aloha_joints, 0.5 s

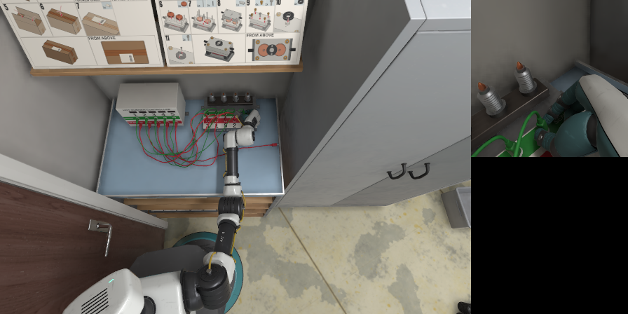R joints 47 17 54 -2 -44 76, 733 -431 959, 66 30 -69, 42 -91 1, 2, tips 19 35 124, 16 58 126, 7 45 63, -10 44 55, -22 42 51. Torso joints 354. Base. Camera 99 -282 2094, 34 -5 -94, -19 -98 -1
[0.820, 0.297, 0.945, -0.033, -0.772, 1.328, 0.02, 0.019, 0.035, 0.124, 0.016, 0.058, 0.126, 0.007, 0.045, 0.063, -0.010, 0.044, 0.055, -0.022, 0.042, 0.051, 0.354, 0.000, 0.000, 0.000]

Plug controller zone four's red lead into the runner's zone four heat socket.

[0.820, 0.305, 1.055, -0.091, -0.926, 1.096, 0.12, 0.016, 0.028, 0.124, 0.015, 0.065, 0.125, 0.007, 0.044, 0.070, -0.010, 0.041, 0.063, -0.022, 0.040, 0.057, 0.354, 0.000, 0.000, 0.000]
